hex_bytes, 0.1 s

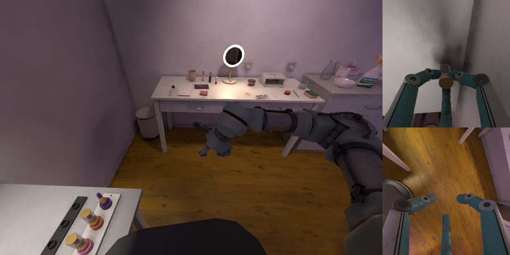R 83 437 394, -12 92 38, 83 -11 54, 49, tips 0 -33 146, 28 16 146, -28 17 146. L -775 526 123, -9 100 1, -86 -8 -51, 21, tips 0 18 146, 16 -10 145, -16 -9 146. Base. Camera 587, 0 63 77, 100 0 0

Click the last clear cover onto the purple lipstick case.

800800800800800800A718008008008008008008008008008107A77567CC7BF87FF5B8007EE7F17F080E7EA8178087E9800800800
